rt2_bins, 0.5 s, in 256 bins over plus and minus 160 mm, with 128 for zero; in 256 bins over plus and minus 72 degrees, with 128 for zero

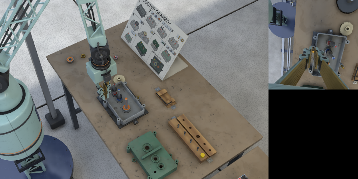R 462 -181 111, 0 0 -100, 100 0 0, 8. Camera 7 -1146 1547, 33 50 -80, 84 -55 0

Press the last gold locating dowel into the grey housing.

0 128 128 122 128 128 128 255
